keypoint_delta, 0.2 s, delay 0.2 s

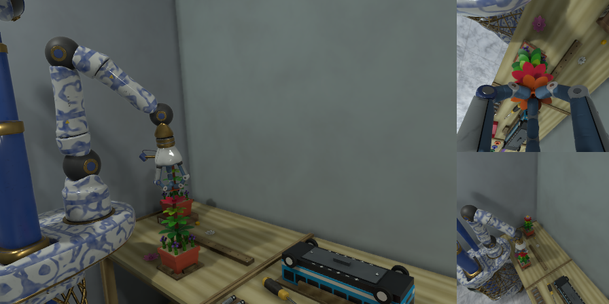R -206 311 1059, 4 100 6, 70 -7 71, 10, tips 0 -13 132, 11 7 132, -11 6 132. Base. Camera 599, -1 18 98, 100 6 0

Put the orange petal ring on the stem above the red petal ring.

R500506500506499507493500493t500502499i496497497m504498497 B500500500
